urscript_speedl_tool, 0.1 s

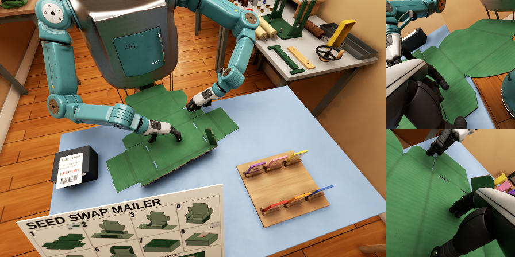R -116 653 399, 7 100 -1, 99 -6 14, 96, tips 19 -13 119, 21 99 125, 4 99 125. L 22 647 564, -16 97 15, 90 9 43, 36, tips 15 -12 112, 15 -82 113, 6 -43 75. Base. Camera 667, 0 82 57, 100 0 0

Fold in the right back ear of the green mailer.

speedl(in_tool([0.000, 0.000, 0.000, 0.00, 0.00, 0.00]), a=5) # right
rq_move(2) # right
set_thumb([-0.010, 0.009, 0.002]) # right
set_index([0.000, 0.000, 0.000]) # right
set_middle([0.000, 0.000, 0.000]) # right
speedl(in_tool([-0.009, -0.001, 0.043, 0.00, 0.00, 0.00]), a=5) # left
rq_move(160) # left
set_thumb([0.000, 0.000, 0.000]) # left
set_index([0.000, 0.000, 0.000]) # left
set_middle([0.000, 0.000, 0.000]) # left
set_base([0.000, 0.000, 0.00])
